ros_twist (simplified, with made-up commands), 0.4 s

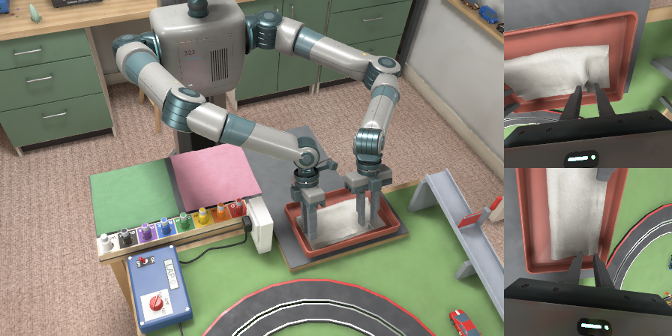R 758 124 40, 37 0 -93, 93 -1 37, 25. L 769 311 32, 37 -1 -93, 1 100 -1, 31. Camera 1376 -290 1130, -62 23 -75, 33 94 1

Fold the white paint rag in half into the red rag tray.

right_twist: {linear: {x: -0.001, y: -0.001, z: 0.033}, angular: {x: 0.00, y: 0.00, z: 0.00}}
right_gripper: {position: 0.028}
left_twist: {linear: {x: -0.001, y: 0.000, z: 0.037}, angular: {x: 0.00, y: 0.00, z: 0.00}}
left_gripper: {position: 0.031}
